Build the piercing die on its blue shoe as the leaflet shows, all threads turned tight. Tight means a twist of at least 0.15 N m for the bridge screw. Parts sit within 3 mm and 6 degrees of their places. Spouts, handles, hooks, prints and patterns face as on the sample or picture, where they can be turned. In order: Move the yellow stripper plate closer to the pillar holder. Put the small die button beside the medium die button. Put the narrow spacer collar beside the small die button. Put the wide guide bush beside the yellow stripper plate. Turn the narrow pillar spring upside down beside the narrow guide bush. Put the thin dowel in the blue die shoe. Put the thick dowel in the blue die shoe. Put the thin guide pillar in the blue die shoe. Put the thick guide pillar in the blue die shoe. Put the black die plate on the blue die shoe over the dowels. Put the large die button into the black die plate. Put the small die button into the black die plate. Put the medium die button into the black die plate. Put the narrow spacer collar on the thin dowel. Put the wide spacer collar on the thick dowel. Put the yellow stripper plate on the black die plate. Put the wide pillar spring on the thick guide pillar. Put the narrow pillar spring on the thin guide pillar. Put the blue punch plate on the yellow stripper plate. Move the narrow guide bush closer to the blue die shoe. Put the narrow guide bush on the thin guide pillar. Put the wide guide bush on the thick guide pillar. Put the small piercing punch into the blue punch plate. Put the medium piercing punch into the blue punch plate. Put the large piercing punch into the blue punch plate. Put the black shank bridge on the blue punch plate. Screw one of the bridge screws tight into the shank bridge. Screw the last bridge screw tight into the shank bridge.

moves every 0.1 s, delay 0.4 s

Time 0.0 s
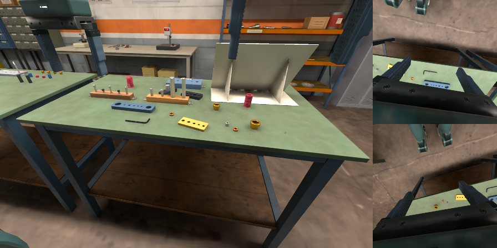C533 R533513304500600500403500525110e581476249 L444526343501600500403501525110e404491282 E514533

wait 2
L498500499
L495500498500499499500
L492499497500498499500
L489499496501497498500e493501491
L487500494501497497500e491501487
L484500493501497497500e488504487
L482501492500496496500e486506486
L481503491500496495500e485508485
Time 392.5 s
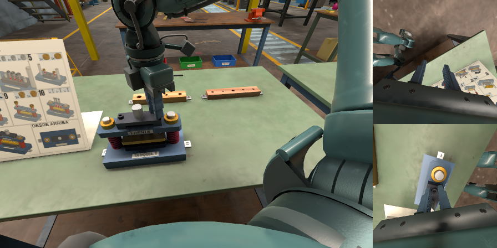C543 R485564326500600500560500420017e557490322 L380540260500600500422500562040e380516192 E468543

R500501500500441500500e503514511
R500500500500441500500
R500500500500441500500
R501500500499441500500
R500500500499441500500e501512507
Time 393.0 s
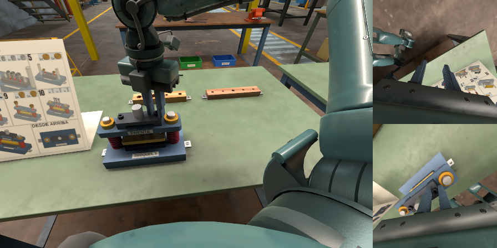C543 R485565326500600500599500489017e559496328 L380540260500600500422500562040e380516191 E468543

R500500501500442500500
R500500500500441500500
R500501500500441500500e500511506
R500500500500441500500
R500500500500441499500
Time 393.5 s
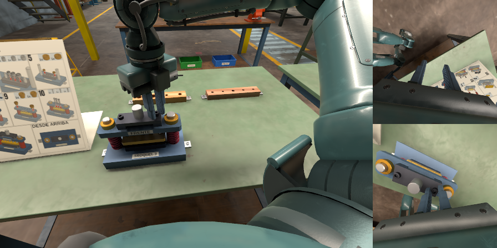C543 R485565326500600500553500585017e560504332 L380540260500600500422500562040e380516192 E468543

R500500500500441499500
R500500500499442500500e500509504
R500500500499442500500
R500500500500441500500
R500501500500441500500e499509503
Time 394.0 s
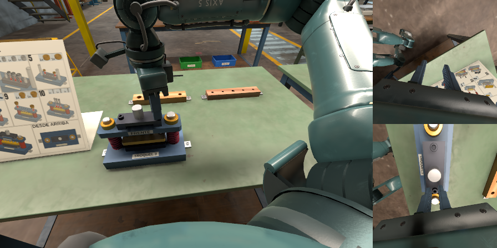C543 R485565326500600501447500585017e560511336 L380540260500600500422500562040e380516191 E468543

R500501500499441499500
R500500500499441499500
R500500500500441500500e499508503
R500500500500441500500
R500500500500441500500
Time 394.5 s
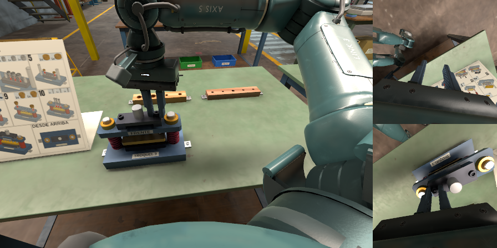C543 R485565326500600500401500489017e559516338 L380540260500600500422500562040e380516192 E468543

R500501500499445499500e499506502
R501500500500466499500
R500499500500488500500
hold
hold
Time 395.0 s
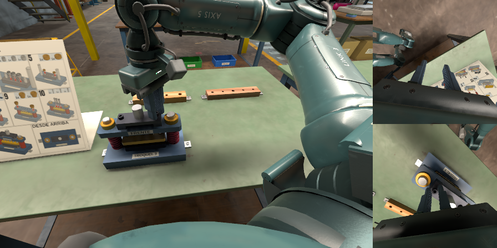C543 R485565326500600500464500407017e559521339 L380540260500600500422500562040e380516191 E468543

R500500500500501500483
hold
hold
hold
R500500500500504500500
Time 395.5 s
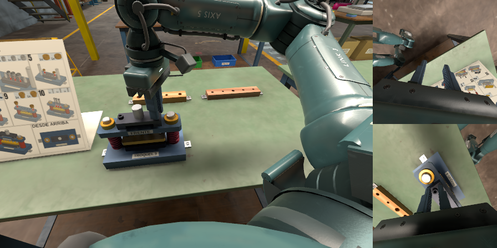C543 R485565326500600500474500403013e559521339 L380540260500600500422500562040e380516192 E468543

R500500500500525500500
R500500501501547500500
R500500501501557500500
R500500501501559500500e502490497
R500500501501559500500
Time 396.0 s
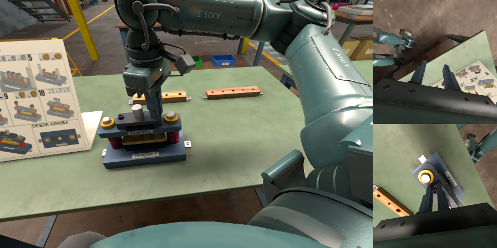C543 R485565326500600500459500409012e559520339 L380540260500600500422500562040e380516192 E468543

R500500501501559500500e502489496
R500500501501559500500
R500500501501559500500
R500500501501559500500e501488495
R500500501501559500500
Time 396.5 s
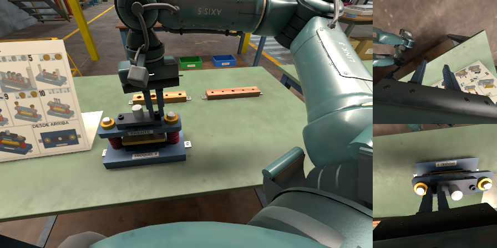C543 R485565326500600499400500496012e559516338 L380540260500600500422500562040e380516192 E468543

R501500501501559500500
R501500501501559500500e501489495
R501500500501559500500
R501500500501559500500e500486493
R501500500501558500500
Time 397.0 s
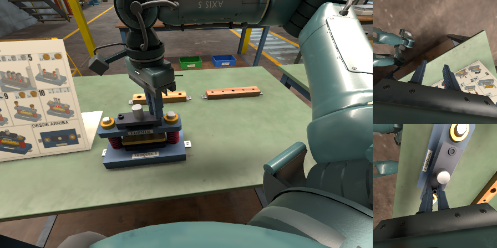C543 R485565326500600499463500593012e560510336 L380540260500600500422500562040e380516192 E468543

R501500500501559500500
R500500500500559499500e498486492
R500500500500559499500
R500500500501559500500
R500500500501558500500e498485491
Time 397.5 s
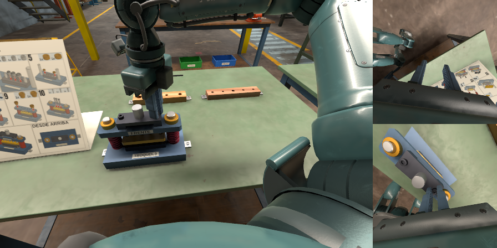C543 R485565326500600500567500574012e560504332 L380540260500600500422500562040e380516192 E468543

R500500500500558500500
R500500499500559500500
R500500499500559500500e496483487
R500500499500555500510
R500500499500534500505
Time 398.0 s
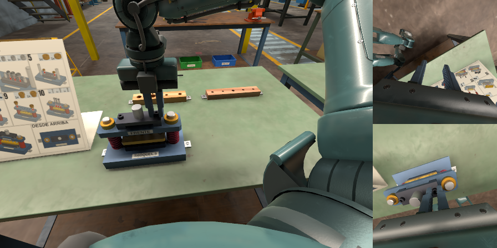C543 R485565327500600500599500483012e559496328 L380540260500600500422500562040e380516192 E468543

R500499500
R500500501500502500500
R500500500500496500500
R500500500500475500500
R500500500500453500500
